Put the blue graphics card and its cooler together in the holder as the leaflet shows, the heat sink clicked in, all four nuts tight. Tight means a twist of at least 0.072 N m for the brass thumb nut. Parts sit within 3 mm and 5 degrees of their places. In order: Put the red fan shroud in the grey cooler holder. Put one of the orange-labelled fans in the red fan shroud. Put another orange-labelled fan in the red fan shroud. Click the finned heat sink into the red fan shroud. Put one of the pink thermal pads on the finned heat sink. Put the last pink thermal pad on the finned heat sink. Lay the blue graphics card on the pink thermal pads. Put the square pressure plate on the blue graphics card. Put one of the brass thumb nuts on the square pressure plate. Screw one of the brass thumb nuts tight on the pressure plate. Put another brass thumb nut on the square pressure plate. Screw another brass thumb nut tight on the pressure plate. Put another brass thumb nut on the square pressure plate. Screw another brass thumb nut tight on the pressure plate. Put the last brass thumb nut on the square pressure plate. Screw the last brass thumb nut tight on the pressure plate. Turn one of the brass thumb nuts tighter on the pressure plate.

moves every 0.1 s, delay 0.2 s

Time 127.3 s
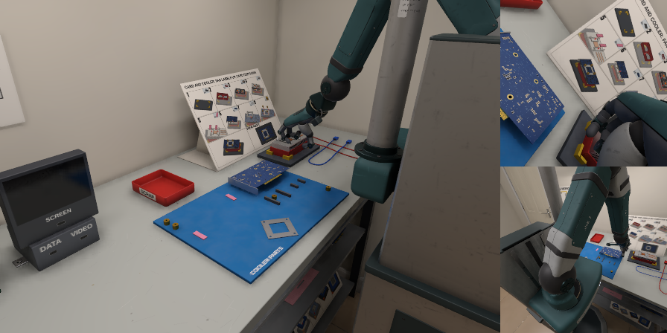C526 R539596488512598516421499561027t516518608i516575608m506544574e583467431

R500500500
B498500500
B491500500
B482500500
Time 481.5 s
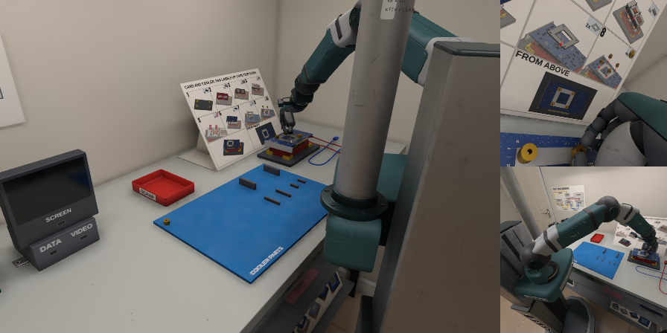C526 R536603539500600500473500596003t518533606i518558607m507544572e567504441

Rm500500497
Rm500500497
Rt501501499i501497499m500500497
hold
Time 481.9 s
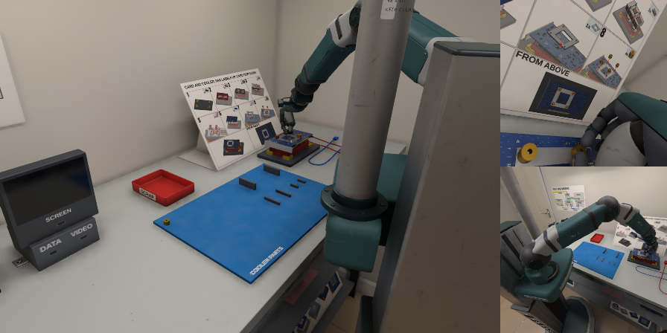C526 R536603539500600500473500596003t517534606i518558607m507544569e567503440

hold
hold
Rt500501499
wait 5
Rt500503499m500500501
Rt500499500i500504500m500500502
Rt500498500i501505500m500500503
Rt497498500i504504500m500500503
R501500501t493499500i507500500m500500503
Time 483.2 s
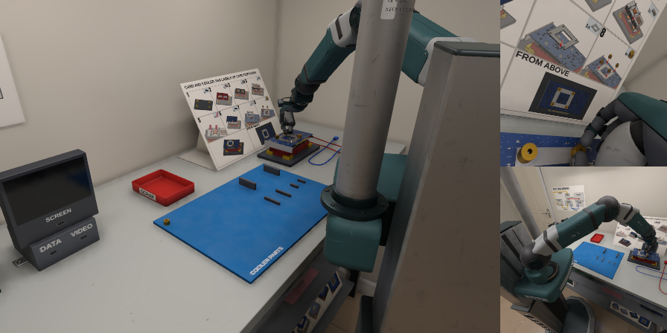C526 R536603539500600500473500596003t518534606i519558607m507544567e567503440

Rt490501500i508497500
Rt492503500i506496500m500500502
Rt497504500i502495500
Rt502506499i498494499
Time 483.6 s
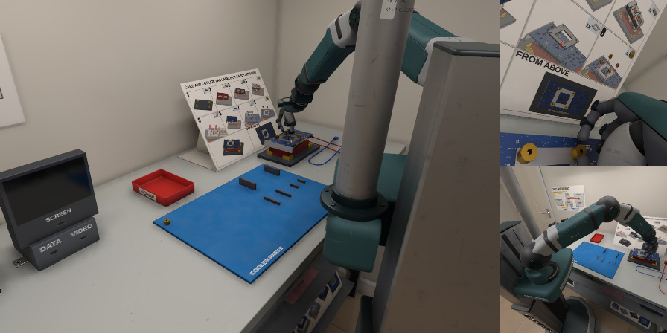C526 R536603539500600500473500596005t511532606i526561608m507544570e567504441

Rt505507498i495492498m500500501
Rt505505499
Rt505504499i497496498
Rt506503498m500500501
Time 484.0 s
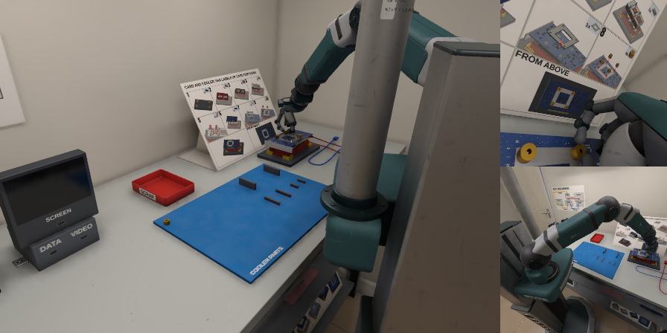C526 R536603539500600500473500596000t509537606i526555607m507544571e567504441

Ri496497497
Rt507503497
R499501499t508503498i496497498
Rt509504497i497497498
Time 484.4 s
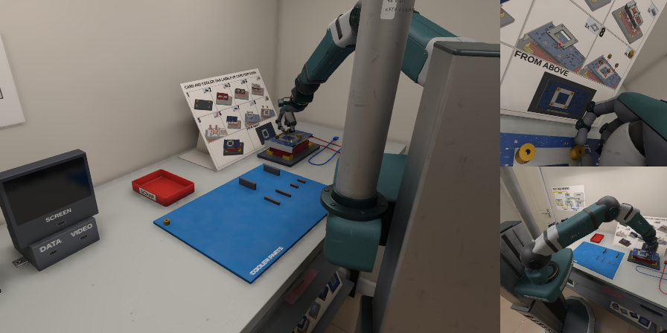C526 R536603539500600500473500596000t510536606i525555608m507544572e567504441

Ri497497498
Rt509504497
R498500498t507498500i498502501
Rt508497500i499505501
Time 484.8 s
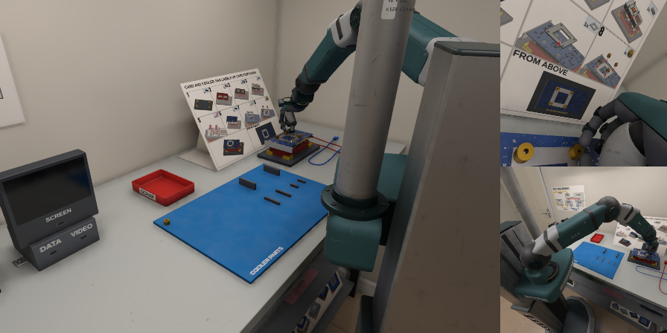C526 R537603540500600500473500596000t511536606i520556607m507544573e567504441

R497500498t507496500i499507501
Rt502497499i502505500
Rt495499500i506501500
R503500501t490501500i509498500
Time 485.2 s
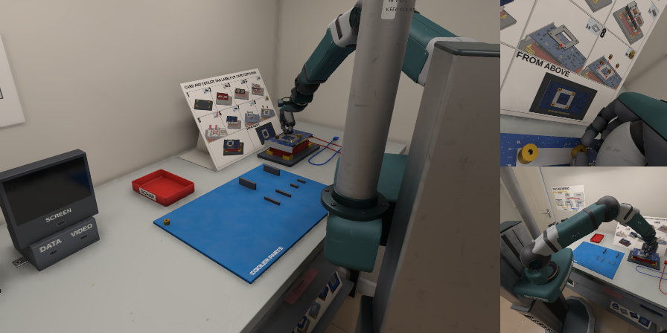C526 R536603539500600500473500596004t518533606i518560608m507544573e567504440

Rt489503500i508496500
R501500500t494503500i504496500
Rt500505499i500494499
Rt505507499i497492498
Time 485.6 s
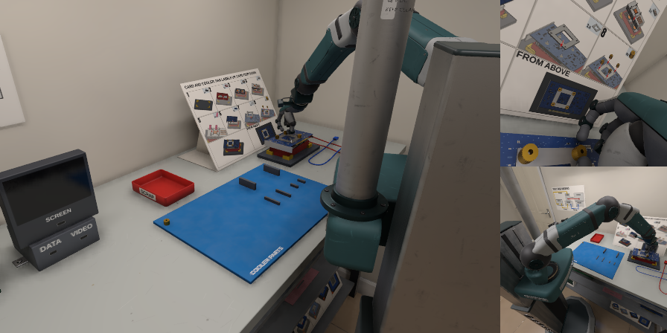C526 R536603539500600500473500596005t510533606i527560608m507544573e567504441

Rt505507499i496493498
Rt505504499
Ri496496498
Rt506503498i496496497
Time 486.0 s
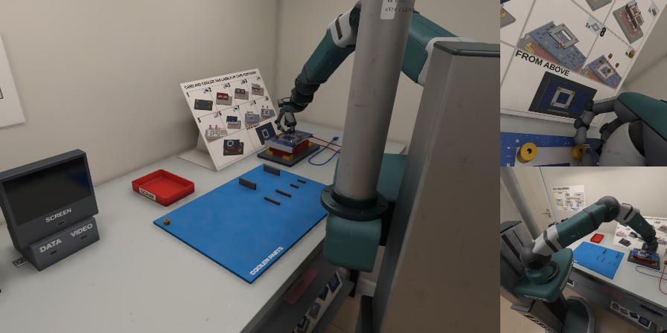C526 R536603539500600500473500596000t509537606i527555608m507544573e567504441

Rt507503498i496497497
Rt508503498i496497497
R499501499t508504498i496497498
Rt509504497
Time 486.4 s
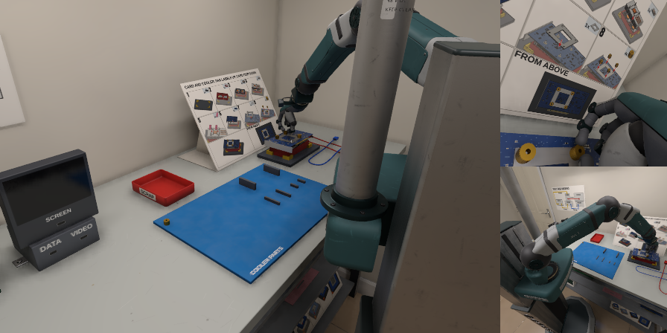C526 R537603539500600500473500596000t510536606i524556608m507544573e567504441

Ri498496498
hold
R498501498t507502498i499499499
Rt507498499i499504500
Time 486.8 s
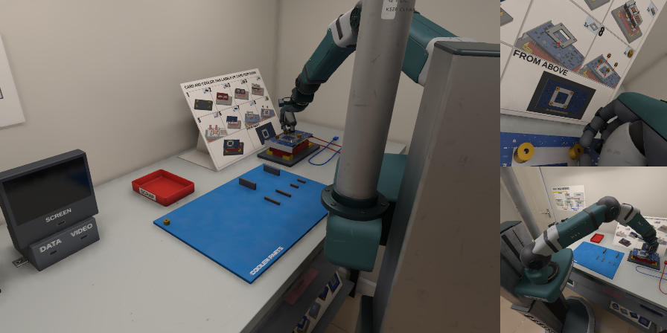C526 R537603540500600500473500596000t512535606i519556607m507544573e567504441

R497500498t507496500i499506501
Rt507496500
Ri500503501
R504500501t500499500
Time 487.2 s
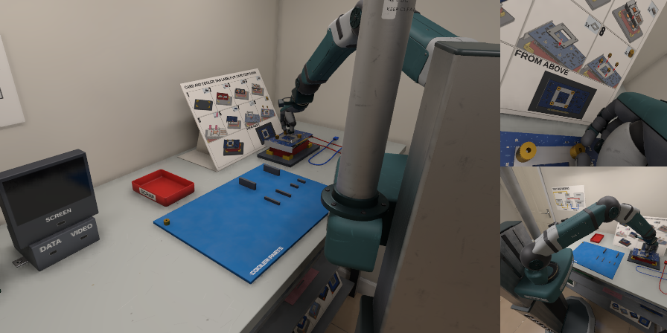C526 R536603539500600500473500596003t517534605i518559607m507544573e567504440

R503500501i501501500
Ri499500500
Rt499499501i499501500m500500501
Ri499502500m499500502
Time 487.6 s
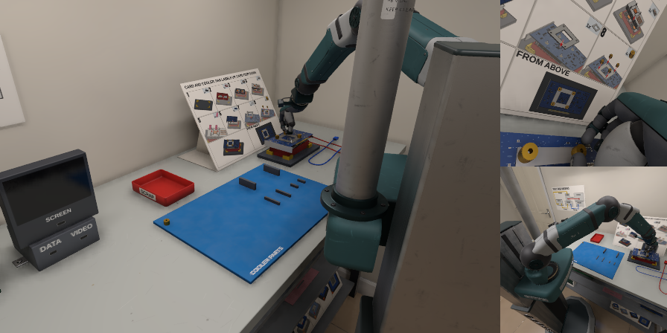C526 R536603539500600500473500596007t519531606i518562608m507544573e567504440

hold
Ri500501500
R501500499
R502500499500501501500
R501500499
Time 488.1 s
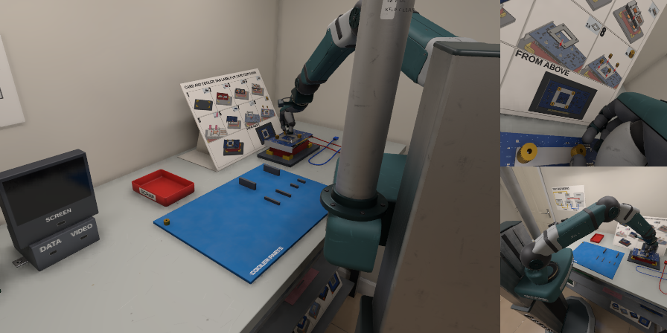C526 R536603539500600500473500596009t518530606i518564608m506544574e567504441

hold
hold
hold
Rt500505500i501495500
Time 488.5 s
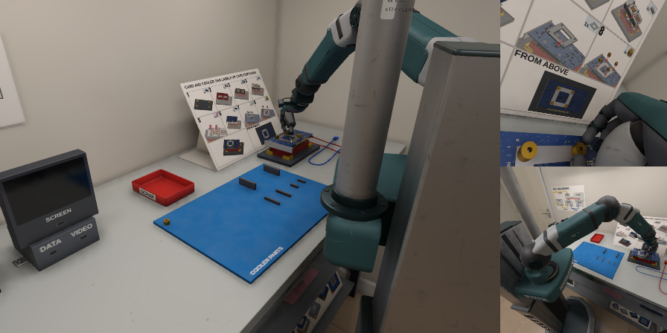C526 R537604539500600500474500597009t518530606i518564608m506544575e567503440

hold
Ri500495500
Ri500495500
Rt500497500i500499500
Rt500499499i500498499m500500499
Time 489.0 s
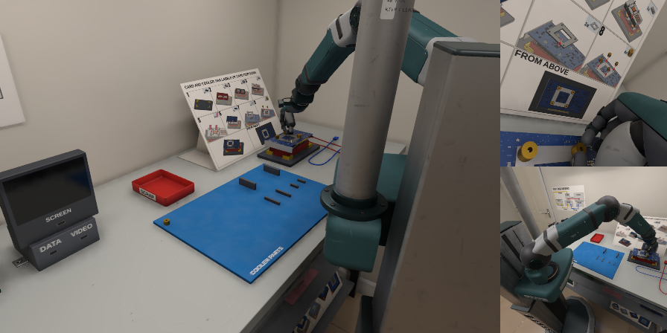C526 R537604539500600500474500597003t518534607i519560608m506544575e567503440

Rt500502498i500496497m500500497
Rt500502498i500497498
Rt500501499m500500497
Rt500501500m500500497
Rm500500497
Rm500500497
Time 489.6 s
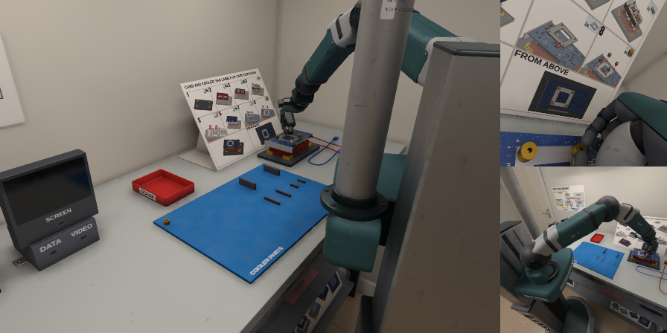C526 R537604539500600500474500597002t518534605i518558607m506544571e567503440

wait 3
Ri500497499
Rm500500499
hold
hold
Rt501502499i501496498m500500499
Rm500501498
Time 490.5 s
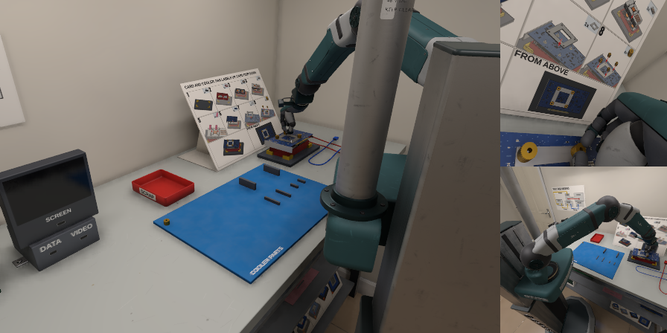C526 R537604539500600500474500597002t518534606i518558608m506544566e567503440

hold
Rm500501498
Rm500500498
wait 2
Ri500499499m500500502
Rt500498500i500504500m500500503
Rt499498500i501505500m500500504
Rt496498500i504503500
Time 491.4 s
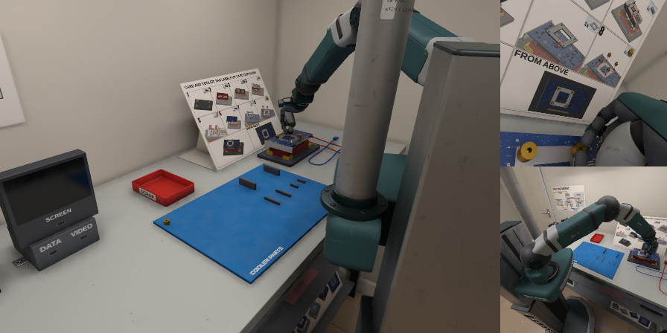C526 R537604539500600500474500597002t518534605i518559608m506545564e567503440

R500499500t492500500i507500500m500500502
R501499500t491502500i509497500m500500502
Ri506496500
Rt498504500i502495500
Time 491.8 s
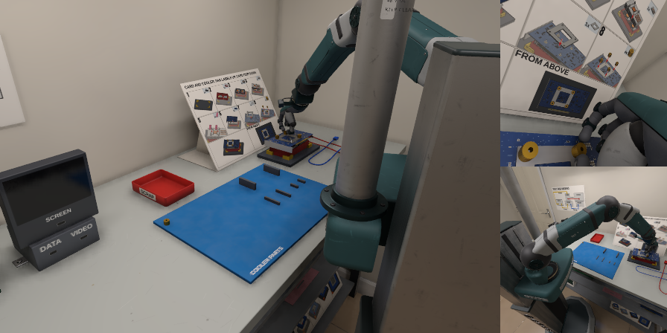C526 R537604539500600500474500597006t512533605i524562608m506545568e567503440

Rt502506499i497493498m500500501
R500500500t505508499i496492498m500500501
Rt505505499i496494498
Rm500500501
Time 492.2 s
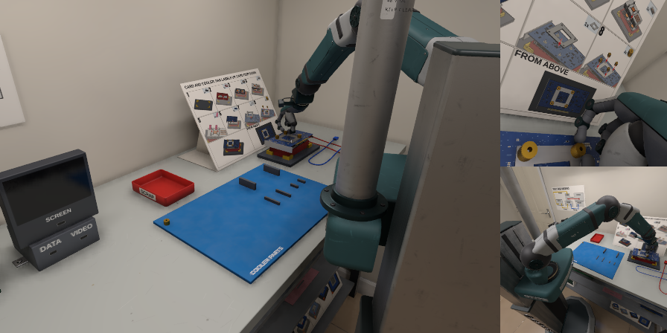C526 R537603539500600500474500597000t509538605i527556607m506545569e567503440

Rt505503498i496496497
Rt506503498i496496497
Rt507503498i495496497
Rt508503497
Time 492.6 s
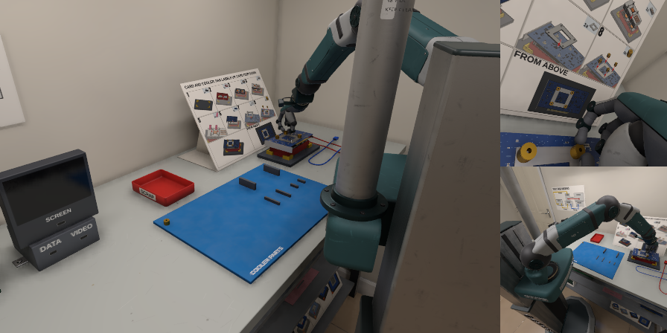C526 R537603539500600500474500597000t510538606i525556608m506545570e567503440

R499501499t508503497i496496497
Rt509503498i498496498
hold
Rt507498500i499502501
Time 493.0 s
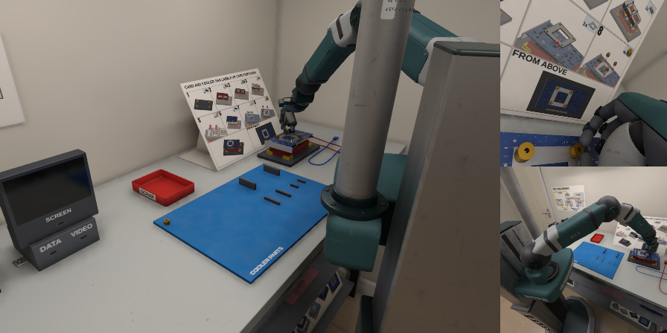C526 R537603539500600500474500597000t512536605i520557607m506545570e567503440

Rt507497500i499505501
R497501498t506496500i499506501m500500501
Rt499498500i502504500
R502500501t493499500i506501500
